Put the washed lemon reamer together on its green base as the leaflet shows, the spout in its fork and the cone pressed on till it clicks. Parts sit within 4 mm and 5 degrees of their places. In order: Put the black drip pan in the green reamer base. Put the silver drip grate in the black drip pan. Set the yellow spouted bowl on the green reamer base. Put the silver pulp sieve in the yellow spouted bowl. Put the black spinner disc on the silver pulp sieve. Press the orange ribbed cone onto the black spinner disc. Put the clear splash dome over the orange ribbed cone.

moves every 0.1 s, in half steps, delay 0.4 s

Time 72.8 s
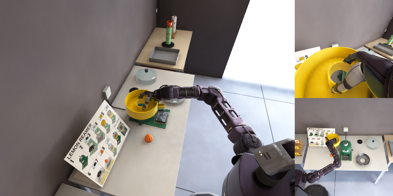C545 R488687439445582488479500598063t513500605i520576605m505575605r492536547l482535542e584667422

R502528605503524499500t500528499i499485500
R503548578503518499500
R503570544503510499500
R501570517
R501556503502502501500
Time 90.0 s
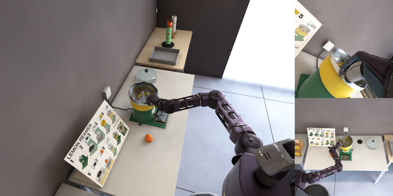C545 R497710449471587539441451565000t514535603i518545605m504542604r489539601l477541591e592676424

R498500499494500498500
Rt498535477m501493497
R498500499498500499500
hold
hold
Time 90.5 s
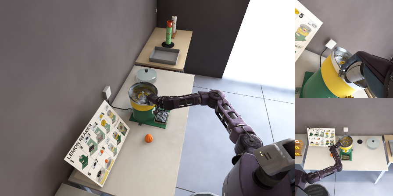C545 R497710449474591531440459569000t514535603i518545605m503542603r489539601l477541591e590675424

Rm501495498
R501494498
R501484498
R499474497
R499468497
R500464496
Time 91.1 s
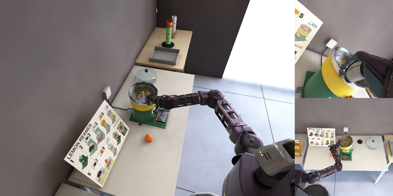C545 R496710449474592530440461569000t513535603i518545605m502541603r490538601l477541591e590675424

R502464497t498534477i497475484m502493496
R502472497
hold
Rm500491495r503490495
hold
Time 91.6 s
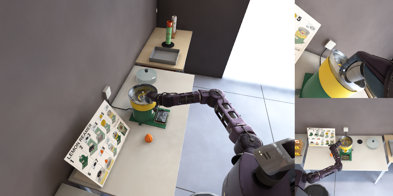C545 R496703449474592529439461569000t514535603i518546605m503542605r489540601l477541591e590672424

R500496496
R500494496503500502500m502495497r504492495
R503490495508500505500
R506486494513500506500
R506484494516500508500m502493496r503490494e512494503
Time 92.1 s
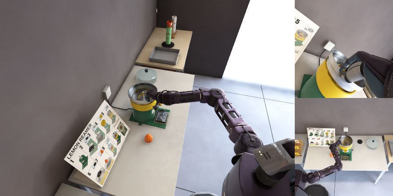C545 R496701450474592529439461569000t514535603i518546605m501542604r487539602l477541591e590672424

R506484494516500508500
R505488496512500507500
R503494495
Rm501491495r501490494
hold
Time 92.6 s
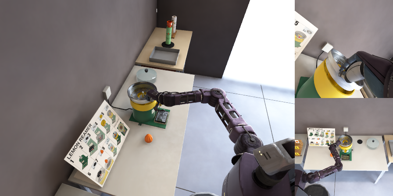C545 R497699449470588538442452565000t514536603i518546605m503543605r490541602l477541591e592671424

Rm502492496r503488493
R503496499498500499500m502494496r505490494
R508494503490500496500
R508496503489500495500m501491495
R507506500i497474484m502492496
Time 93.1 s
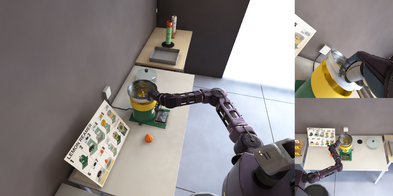C545 R497698449469587539442450564000t513535603i518546605m501542604r487540602l477541591e593671424

R501514498
R499516502m499489494
R499516502505500503500
R502522497511500505500m500491495
R503520492513500506500m502494497
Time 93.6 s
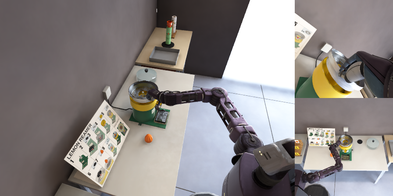C545 R498700450471590534441456568000t513535603i518546605m506543605r487540602l477541591e593671424

R503512492
R502502497m501492495
hold
hold
R499502497498500503500
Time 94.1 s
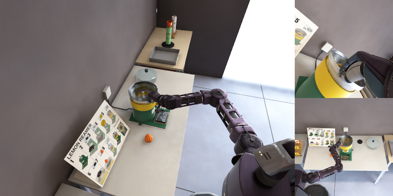C545 R498704450469587539442450565000t513535603i518546605m503542605r487540602l477541591e593674424

R497506498496502507500
R497516498
R497526498498500503500
R501526498
R501518498
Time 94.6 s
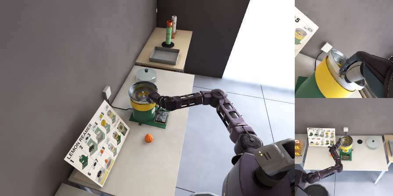C545 R498705450468587538443450565000t513535603i518545605m504543605r488540602l477540591e593674424

hold
Rt499534478r504492495
hold
hold
R498498499497500498500r500495497
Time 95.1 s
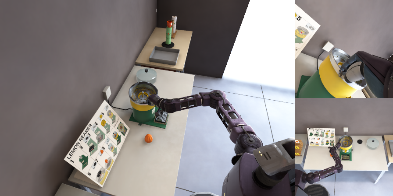C545 R498710449467587537444450566000t513535603i518545605m504542604r488539601l478540591e593676424

R497498498494500494500r499497498
R495496497491500492500
R494496498491500492500r500494496
R497496498493500493500
R498498496
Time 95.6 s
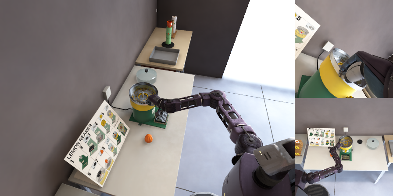C545 R498710449467588536443452567000t513535603i518545605m504542604r491540601l478540591e593676424

R499498497498500499500r502492495
hold
Rr501493496
Rr499498498
hold
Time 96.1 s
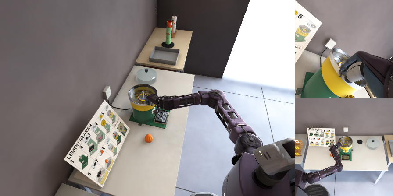C545 R497710449472591530441459570000t513535603i518545605m504543604r490540601l477541591e591675424

Rr500495497
hold
hold
hold
R499500497t498518491i499486493m500496498r500497498
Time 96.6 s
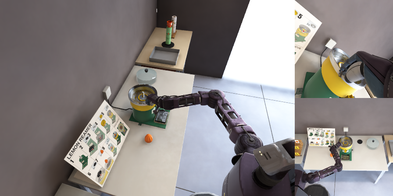C545 R497710450472591530441459570000t514535603i519546605m504543605r490541601l477541591e591675424

Rt500499500i500499500m500499500r501500500
Rt500498500i500502500m500502500r500502500l500502500
Rt499497500i499504500m500505500r500505500l500505500
Rt499492500i500509499m500511500r500513501l499514501
Rt498490501i499509500r499511501
Rt499492501i499505500r499508501l499507500
Rt500497501m499503501l500505500
R502490497i500499500m499501500
R502474497r500501500
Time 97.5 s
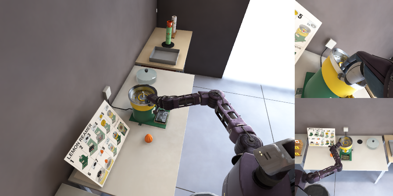C545 R496710449472591530441459570014t513527604i518554605m504552605r490552602l477552592e591675424

R501458498
R499454497498500499500
R499462497
hold
hold
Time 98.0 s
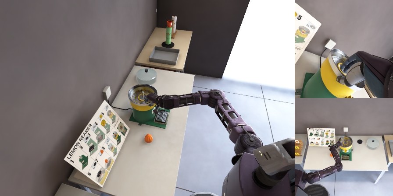C545 R497705449472591530441459570019t513524605i517555605m503555605r490555602l477557592e591674424

R501498498
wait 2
Rt500497501i500505502m500502501r500499500
Rt499486502i501516503m500511503r500490494l501496499
Rt500475500i502524501m501523502r501481480l505482489
Rt500471498i502527498m502529500r502480463l506475473
Rt500478497i502519497m502524498r501488464l504482464
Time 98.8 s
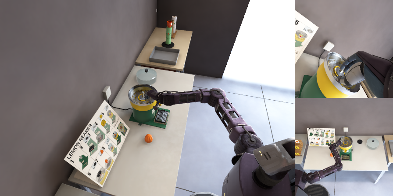C545 R497701449473592529441460570020t513523605i518556606m503555605r490555602l477557592e591672424

Rr500499478l501494471
Rr500500492l500501485
Rr501500498l500501496
R499496497t500509501i500495500m500495499r501500496l500500498
R499486497t500516501i500489500m500488499
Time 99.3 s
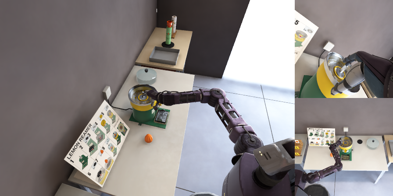C545 R497701449473592529441460570081t512491604i520588605m505588606r491533560l482532556e591672424

R501472498i500490500m500489500l500500499
R501456498t500511500m500487500
R502446497i500493499m500495500e501474498
R500450496i500497500m500495500
R499460497i500496500m500496500
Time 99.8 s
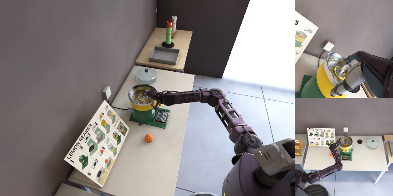C545 R496700449473592529441460570066t512501605i520578607m505581605r492533556l482533550e591671424

R501478498t500504500i499500500m500498500
Rt501512499i500496500m500496500r500501498l500501498
Rt500503500i500499500m500498500r499500500l500500499
Rt500496500m500499500r500500501l501500500
Rr500500501l500500501
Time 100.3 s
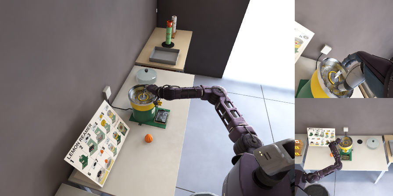C545 R496689449473592529441460570049t512509605i520571606m505571605r492533555l482533550e590667424

Rl500500501 B500499500
B500495502
B500490504
B499484506
B499478508
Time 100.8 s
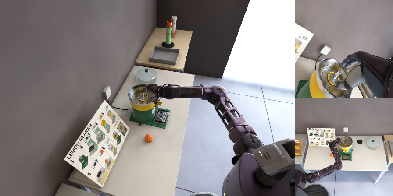C545 R497689449473592529441460570047t512510604i520570606m505569605r492534555l482533550e590667424

B499473510
B499468512
B499464514
B500459516
B500455517
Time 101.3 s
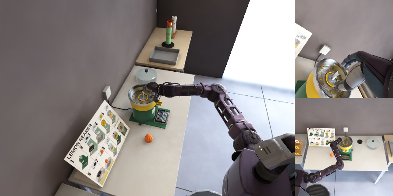C545 R497689454472592529439460569048t512509604i520570606m505569605r492534555l482533550e591667432

B499451518
B499448519
B499444521
B499441522
B499440523
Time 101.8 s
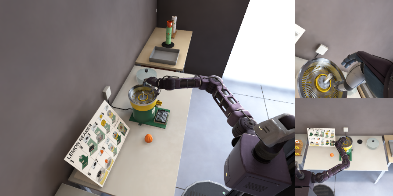C545 R496689468471592527435460565048t512509604i520570606m505569605r492534555l482533550e592667452

B499438523
B499436524
B499436524
B499435525
B499436524
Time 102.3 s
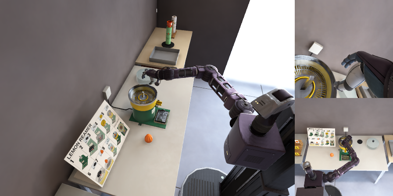C545 R494689488468592525430460560048t512509604i520570606m505569605r492534555l482533550e591667481

B499437524
B499437524
B499438523
B499440522
B499442522
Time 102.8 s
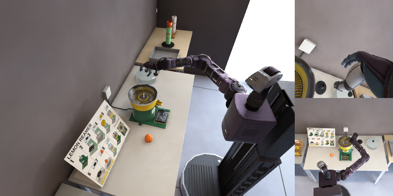C545 R490689512466592521425460552048t512509604i520570606m505569605r492534555l482533550e587667511

B499446520
B500450519
B500453518
B499457516
B499462514
